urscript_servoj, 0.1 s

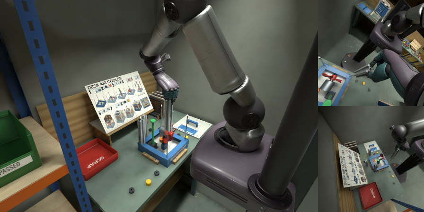R joints -38 35 -58 102 15 92 156, 376 -59 400, 3 -5 -100, -100 3 -4, 4, tips 15 31 125, 16 55 126, 6 45 63, -10 43 56, -22 42 51. Torso joints 922. Base. Camera -20 521 735, 55 -70 -46, -78 -63 1
servoj([-0.6603, 0.6074, -1.0084, 1.7803, 0.2579, 1.6096, 2.7141])
rq_move(244)
set_thumb([0.015, 0.031, 0.125])
set_index([0.016, 0.055, 0.126])
set_middle([0.006, 0.045, 0.063])
set_ring([-0.010, 0.043, 0.056])
set_little([-0.022, 0.042, 0.051])
set_torso([0.922])
set_base([0.000, 0.000, 0.0000])

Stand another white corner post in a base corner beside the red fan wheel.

servoj([-0.6875, 0.5921, -1.0136, 1.8070, 0.2572, 1.5991, 2.7299])
rq_move(255)
set_thumb([0.017, 0.046, 0.120])
set_index([0.019, 0.041, 0.121])
set_middle([0.006, 0.044, 0.064])
set_ring([-0.010, 0.042, 0.056])
set_little([-0.021, 0.042, 0.051])
